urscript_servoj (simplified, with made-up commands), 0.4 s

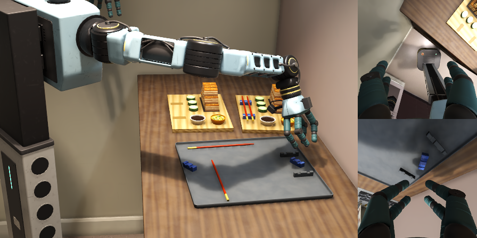R joints 94 71 -111 72 68 -76 -2, 478 -622 93, -1 -47 -88, 99 14 -8, 30, tips 19 -23 130, 19 23 130, -19 22 130, -19 -22 130. L joints 148 59 -117 121 -54 97 -32, 348 218 335, 0 0 -100, 0 -100 0, 112, tips 19 66 131, 19 -66 131, -19 -66 131, -19 66 131. Torso joints 733. Base. Camera -676 -1403 789, 59 69 -43, 76 -65 2
right: servoj([1.6399, 1.2397, -1.9361, 1.2515, 1.1809, -1.3286, -0.0339])
right: rq_move(186)
right: set_thumb([0.019, -0.023, 0.130])
right: set_index([0.019, 0.023, 0.130])
right: set_middle([-0.019, 0.022, 0.130])
right: set_ring([-0.019, -0.022, 0.130])
left: servoj([2.5901, 1.0349, -2.0453, 2.1200, -0.9387, 1.6951, -0.5668])
left: rq_move(0)
left: set_thumb([0.019, 0.066, 0.131])
left: set_index([0.019, -0.066, 0.131])
left: set_middle([-0.019, -0.066, 0.131])
left: set_ring([-0.019, 0.066, 0.131])
set_torso([0.733])
set_base([0.000, 0.000, 0.0000])

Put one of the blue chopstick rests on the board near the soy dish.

right: servoj([1.5744, 1.1543, -1.9849, 1.2466, 1.0704, -1.3254, 0.3307])
right: rq_move(206)
right: set_thumb([0.019, -0.018, 0.129])
right: set_index([0.019, 0.016, 0.129])
right: set_middle([-0.019, 0.014, 0.129])
right: set_ring([-0.019, -0.014, 0.129])
left: servoj([2.5925, 1.0347, -2.0436, 2.1195, -0.9362, 1.6974, -0.5662])
